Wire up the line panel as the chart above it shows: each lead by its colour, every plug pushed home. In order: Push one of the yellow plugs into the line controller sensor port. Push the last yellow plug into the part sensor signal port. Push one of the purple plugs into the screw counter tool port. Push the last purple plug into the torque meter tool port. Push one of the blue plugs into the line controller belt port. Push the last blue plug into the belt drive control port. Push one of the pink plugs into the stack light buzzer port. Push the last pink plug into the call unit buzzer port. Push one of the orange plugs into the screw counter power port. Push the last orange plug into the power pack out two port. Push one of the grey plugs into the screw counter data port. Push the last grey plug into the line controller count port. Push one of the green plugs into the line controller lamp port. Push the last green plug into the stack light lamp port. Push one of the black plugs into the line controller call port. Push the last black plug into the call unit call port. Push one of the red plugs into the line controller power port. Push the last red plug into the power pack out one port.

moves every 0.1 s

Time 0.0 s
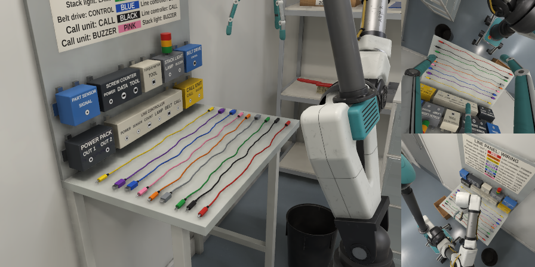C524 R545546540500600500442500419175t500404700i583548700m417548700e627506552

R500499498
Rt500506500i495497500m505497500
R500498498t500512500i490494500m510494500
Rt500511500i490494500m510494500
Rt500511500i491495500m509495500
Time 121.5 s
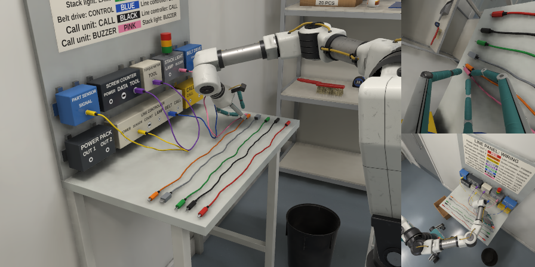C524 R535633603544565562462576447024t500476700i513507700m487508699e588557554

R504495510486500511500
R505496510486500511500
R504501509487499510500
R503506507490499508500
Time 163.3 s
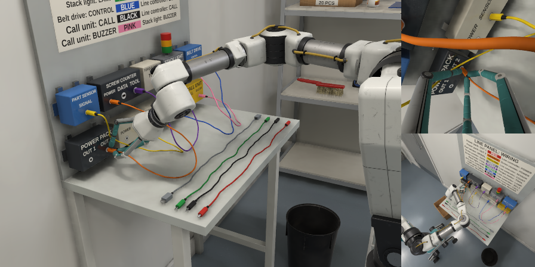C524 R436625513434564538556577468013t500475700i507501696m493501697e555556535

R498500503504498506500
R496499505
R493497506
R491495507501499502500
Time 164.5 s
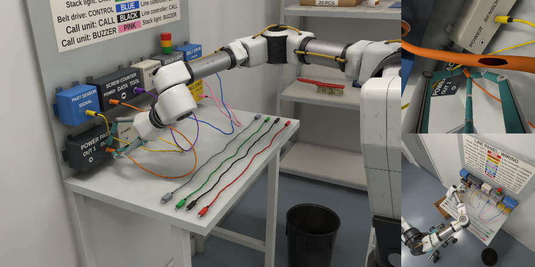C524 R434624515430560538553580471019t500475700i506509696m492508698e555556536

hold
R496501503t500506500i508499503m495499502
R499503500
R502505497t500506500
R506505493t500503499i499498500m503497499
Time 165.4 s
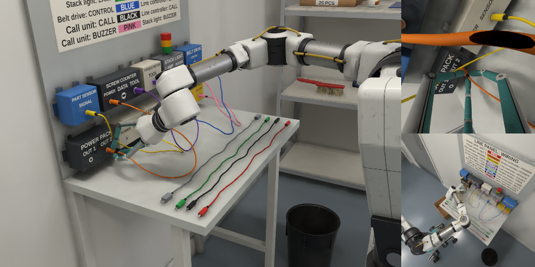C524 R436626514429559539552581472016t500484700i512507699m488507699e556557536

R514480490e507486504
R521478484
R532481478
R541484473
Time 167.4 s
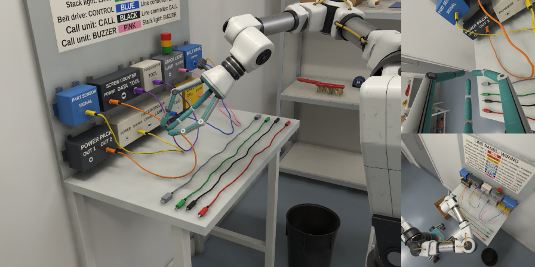C524 R478594482425562479560578517018t500484700i513508699m487508699e599540555

R496517490499475502500
R496523494499475502500
R497527497499475502500
R497530498499474502500
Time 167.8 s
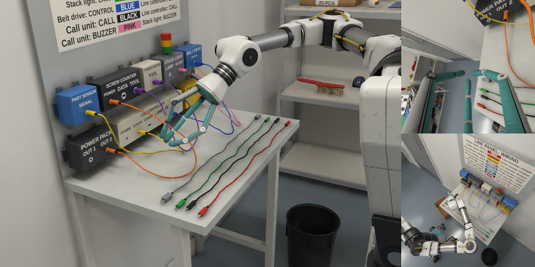C524 R478601478433561458552579532018t500484700i513508699m487508699e600551556

R497533499500474502500
R497536499500475502500
R497541499501476500500
R497546499502478499500e480538492
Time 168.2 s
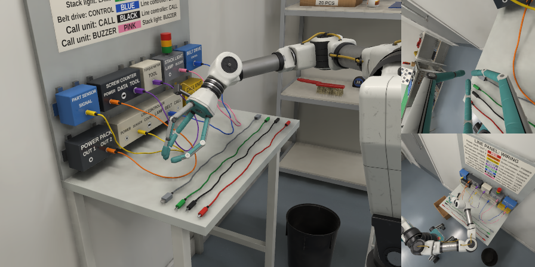C524 R477612477446561442542579544018t500484700i513508699m487508699e597568555

R498546499503483498500e482528493
R500543501503488498500e487522494
R502535502
R503527503
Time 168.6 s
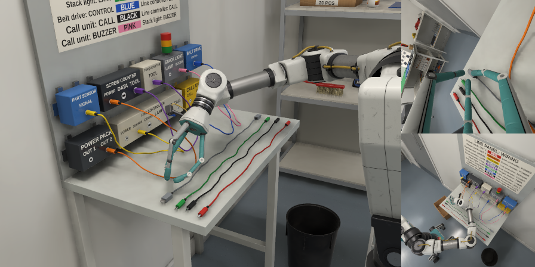C524 R478627477459564434534577554018t500484700i513508699m487508699e592576553

R503517502501499500500
hold
hold
hold
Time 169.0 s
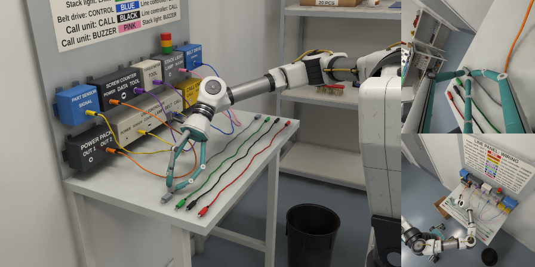C524 R478633478460564434533577555018t500484700i513508699m487508699e592578553

hold
R498499493
R496500489
R496505487
R497510489
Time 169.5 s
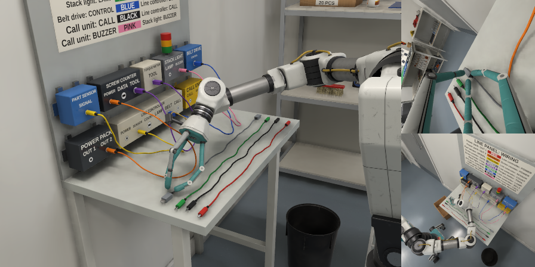C524 R477634476460564434533577555018t500484700i513508699m487508699e590579552

R498513492
R499511495
R500507498
hold
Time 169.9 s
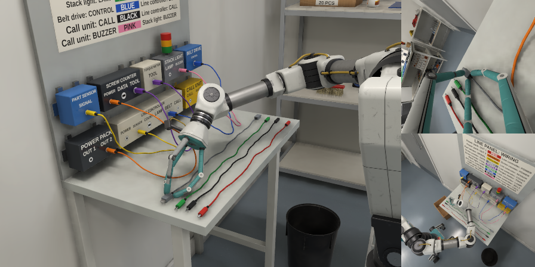C524 R477637474460564434533577555018t500484700i513507699m487507699e590581551

Rm500501501
Ri501502501
R500501498m500503501
Ri501503501
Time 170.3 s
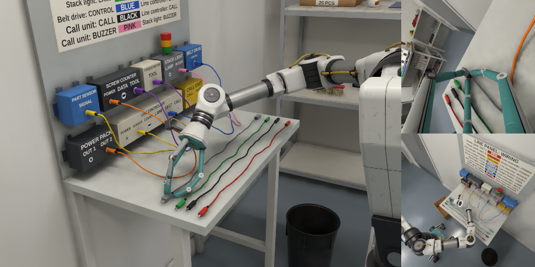C524 R477638475460564434533577555017t500484700i513506699m487506699e590581551

Rt500491500i482491493m518492493
Ri482492493
Rm514493494
Ri487499495m513498495
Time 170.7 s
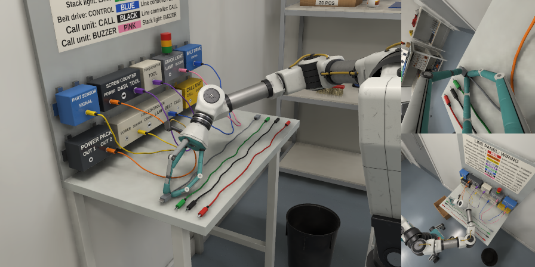C524 R477638474460564434534577555014t500475700i508500697m492501697e589581551

hold
hold
Ri488499496
hold
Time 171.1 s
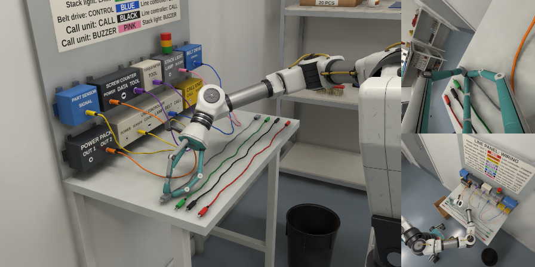C524 R477638474460564434533577555014t500475700i507501696m492501697e590581551

hold
hold
R500493499
R501486499
R502477501501502500500
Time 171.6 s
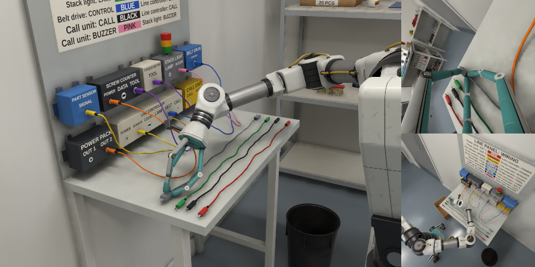C524 R477637474460564434533577555014t500475700i507500697m493501697e590580551

R504469503502504499500
R507461508504507498500e510468508
R510455512505511496500e514460509
R512453514504516496500e520456509
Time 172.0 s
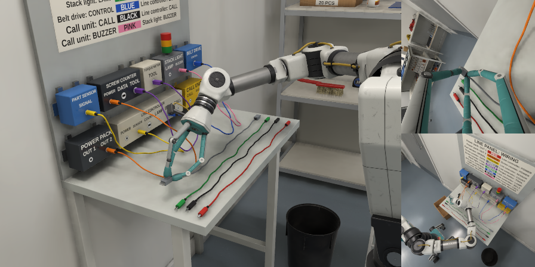C524 R478627477458567439537575555014t500475700i507500697m493501697e593571554

R512454514503520497500e525457508
R512460513501522498500e526461506
R510465511500523500500
R510470510500523500500
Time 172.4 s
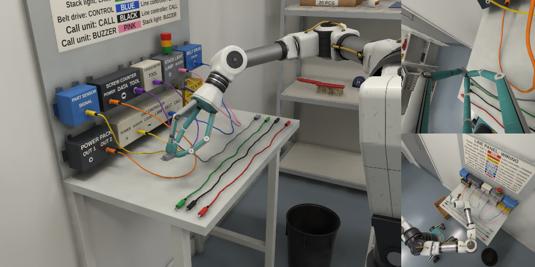C524 R481612484445570453553572545014t500475700i507500697m493501697e601557557

R510473509500523500500
R510475510500523500500
R511477511500524500500
R511479513500524501500
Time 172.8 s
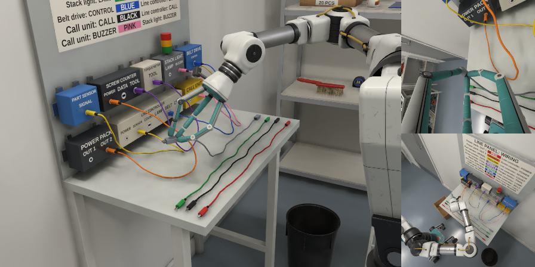C524 R484604488436569467562572532014t500475700i507500697m493501697e607546557

R511481514500524501500e514475497
R511482515500524500500e511476497
R512483516500524500500
R512483517500524500500
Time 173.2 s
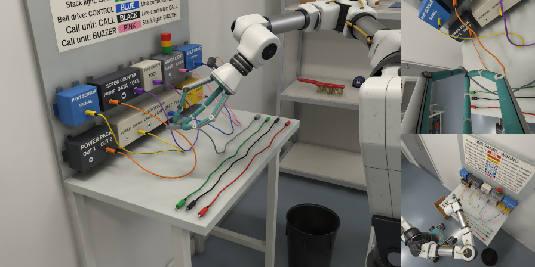C524 R487598496428568488568573511014t500475700i508500697m493501697e610538556

R511484518500524500500
R510484518500524500500
R508484517501524501500
R503485517501524502500
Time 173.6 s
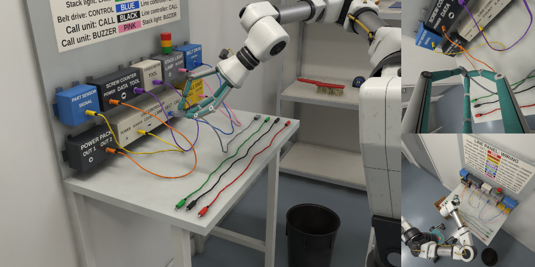C524 R490593504427568508568573492014t500475700i508500697m493501697e610533555

R496485518501524503500e480482493
R479488524501522502500
R463491530501519500500
R450495534500515498500
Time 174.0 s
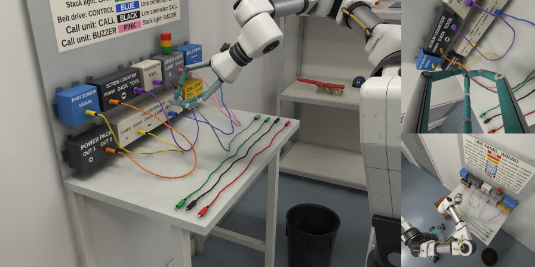C524 R485589513430566527562575476014t500475700i507500697m493501697e601528552

R445498534499512497500e457500491
R446499533498509496500e461502491
R449500530499507497500e463502490
R455500526499505498500e469506492
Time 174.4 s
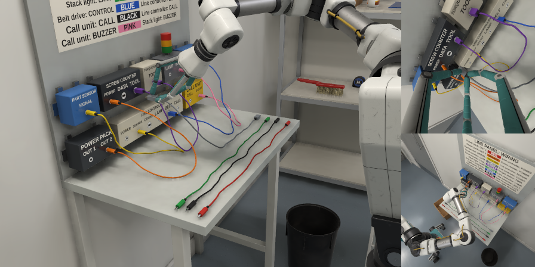C524 R467589524437570534562571467014t500475700i507500697m493501697e586527548

R462501522e475505493
R470500517e483507496
R478500513
R487500508
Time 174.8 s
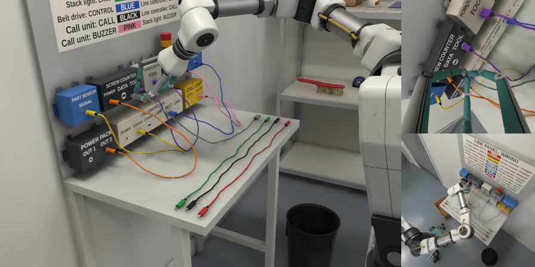C524 R455590531439571535562570465014t500475700i507500697m493501697e579529545

R494499503
hold
hold
R500499498500501500500
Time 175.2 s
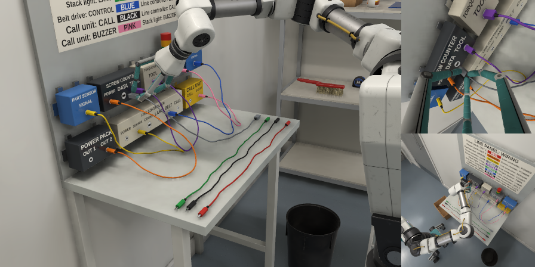C524 R454590532438571535562571465014t500475700i507500697m493501697e578529545

hold
hold
hold
R497500501
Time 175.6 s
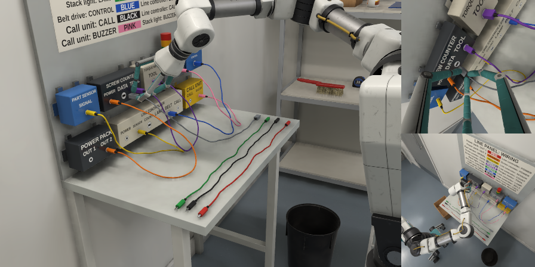C524 R453590532439571535561571465014t500475700i507500697m493501697e578529545

R494501503499501500500
R492502504
R492501504
R493500503
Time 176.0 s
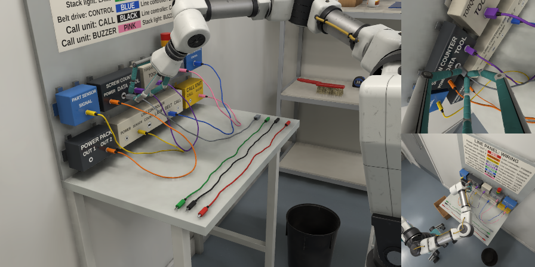C524 R451591534439571535561570463014t500475700i507500697m493501697e576530544

R493499503
R493498503
R494497503
hold
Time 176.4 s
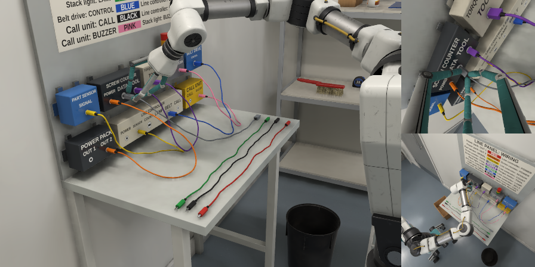C524 R449590535439571535561570463015t500475700i508503697m493503697e575531544

hold
hold
R496498501501501503500
R495497502502502505500
R494496503
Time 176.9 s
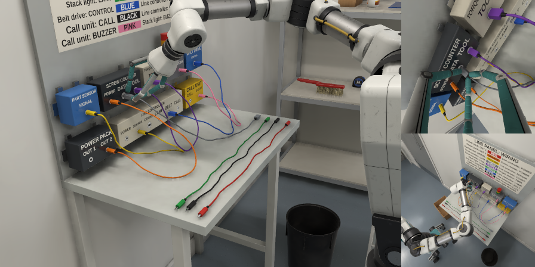C524 R449590535438570536559571463016t500475700i508505697m493505697e575531544

R492495505
R491495506
R490495506501500501500i487492495m513491495
R490496507
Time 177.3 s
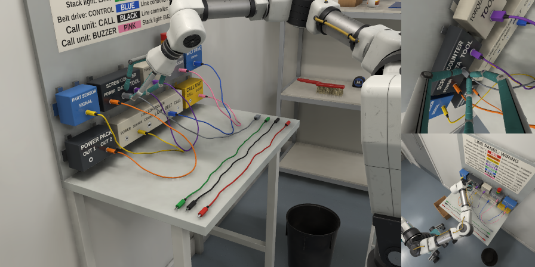C524 R447589536437569537558572463019t500475700i508508697m492508697e574531543

R491496506
Ri487489495m512488494
R492497506i487490495m513489494
hold
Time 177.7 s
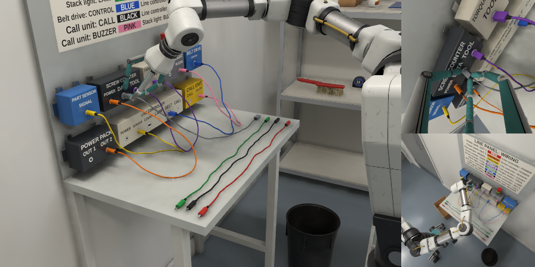C524 R446588536438569537559572463022t500475700i509511698m492511698e573531543

hold
hold
R494499504t500501500i494491498m506491498
R497502502t500505500i505496502m494496502
R500504499t500505500
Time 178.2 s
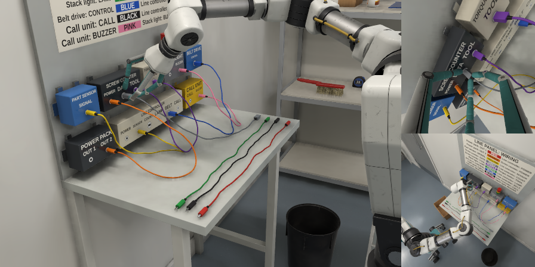C524 R446588536438569537558572463023t500477700i510512699m492513698e573531543

R504506497t500505500
R506506495t500501499i502496500m498496500
R507504494t500505498i494494497m507495497e506500503
R507500494t500508498i489493496m511494496e504497501
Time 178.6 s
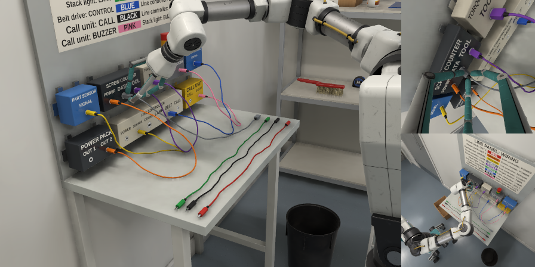C524 R447590536437568537557573463012t500484698i509506698m491505698e574532544

R507492494t500508498i490494497m510494497
R508485494t500497502i503502502m497502502
R514478490t500501500i496499499m503499499
R522474485t500503499i494498498m506498498
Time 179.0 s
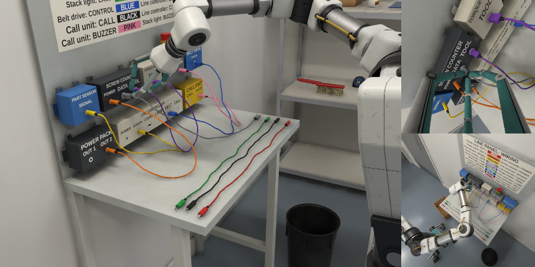C524 R451586534437568537557573464006t500487698i507504698m493504697e576529544

R531475479501502501500t500499501i505503502m495503502
R540478474502505501500
R550482470503509501500i507504502m493504502e519479499
R558488470503513501500e515478496
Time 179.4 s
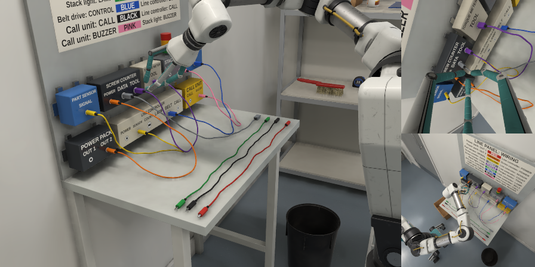C524 R465579526438566542554575462018t500485700i513507700m487507700e583523545

R563496476502516501500e514481496
R565503485502519500500
R565508498501521500500
R563511510500523499500
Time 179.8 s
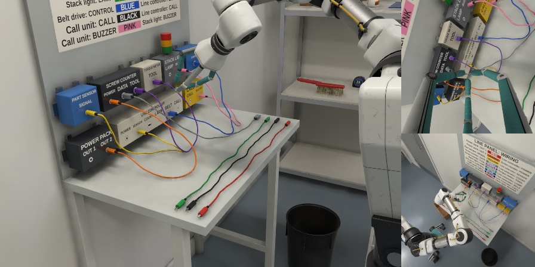C524 R487580524447564556543577453018t500485700i514508700m486508700e588518544

R558512523499524499500e519501506
R553512534499524499500
R548512543499524499500
R545511548499524499500
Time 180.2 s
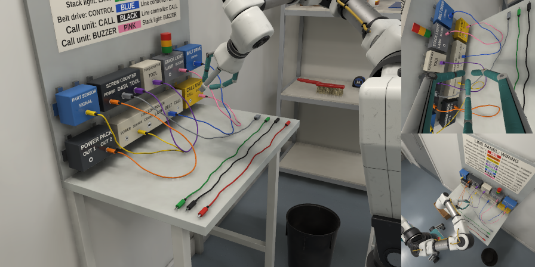C524 R504584535462565566531576443018t500485700i514508700m486508700e595519547

R541511551499523499500e528514511
R539510553499523499500e528514510
R537509554499522500500e528512508
R536510556500522500500
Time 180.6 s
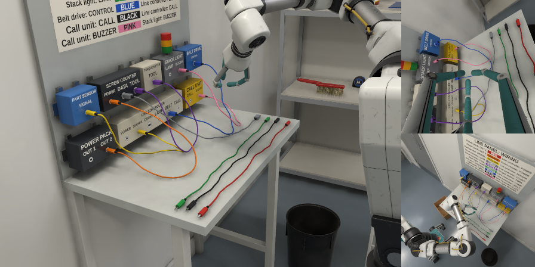C524 R518588554481567572516575435018t500485700i514508700m486508700e604523551

R535511556500522500500
R535513556500522500500
R535516555499522500500
R535520554500522500500e517518506
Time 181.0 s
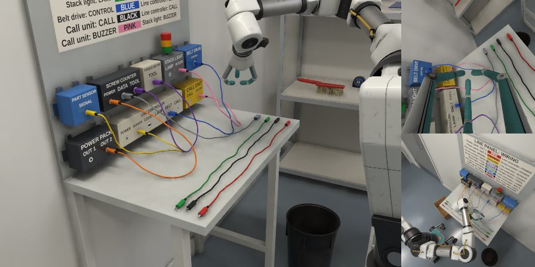C524 R530592574499567574499574433018t500485700i514508700m486508700e612529554

R535525551500522500500e511517505
R534532547500522500500e507518505
R532541540500522500500e500520506
R528548533500522500500
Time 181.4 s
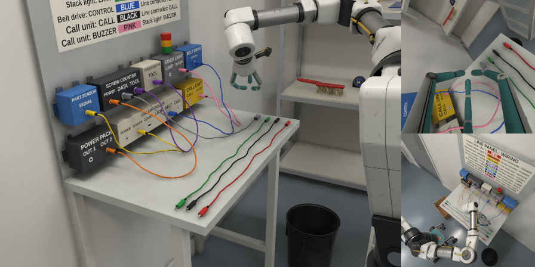C524 R543605593521568570479573435018t500485700i514508700m486508700e614534555

R521554523501520499500
R514556514503518498500
R506553506503514497500
R501547500503510497500
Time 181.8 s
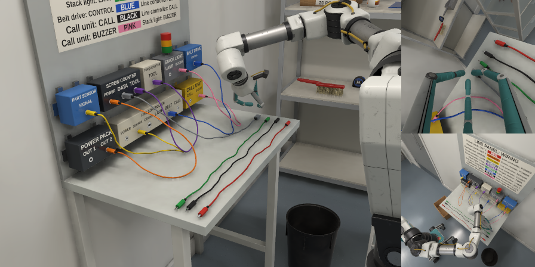C524 R548622598535566566469575442018t500485700i514508700m486508700e607543556

R498537496
R497527494
R498516495501501500500
hold
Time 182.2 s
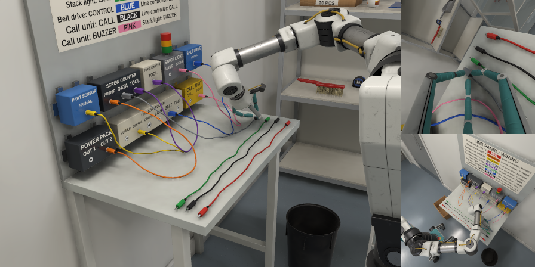C524 R548633597539564566468577445018t500485700i514508700m486508700e601548556

hold
hold
hold
R502498504500499501500
R504499508
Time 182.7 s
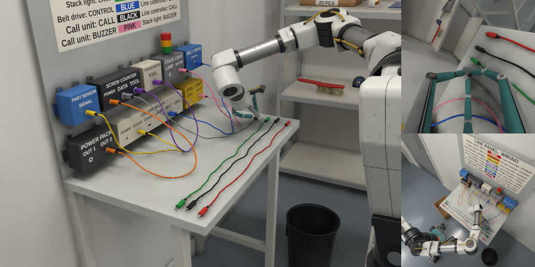C524 R548633598539564566467577445018t500485700i514508700m486508700e600549556

R505504510500499500500e505502501
R504510508e499502500
R502512504e497504500
R501511501
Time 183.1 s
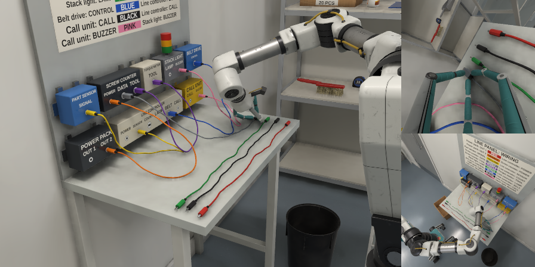C524 R549636600539564566468577444018t500485700i514508700m486508700e601549556

hold
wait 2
Rm500502500
Ri500503501m500503501
hold
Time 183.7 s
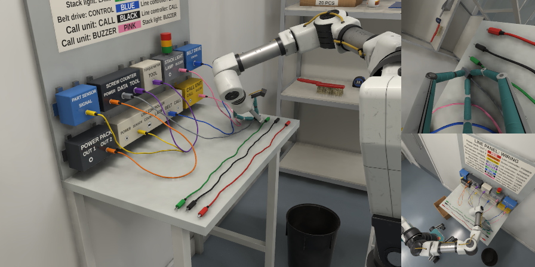C524 R549637600539564566468577444017t500485700i514506699m487506699e600550556

Rt500491500i482492493m518492493
hold
Ri486493494m514493494
R500498499i488499496m512499496
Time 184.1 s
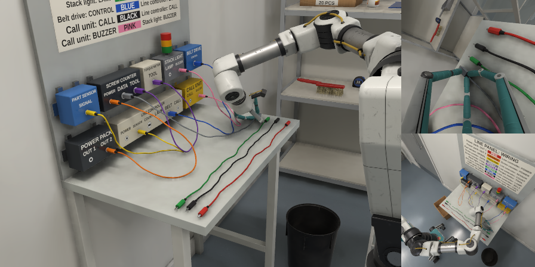C524 R549638601539564566468577444014t500476700i508500697m493500697e601550556

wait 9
R500498499
hold
hold
R500492498
R500484498
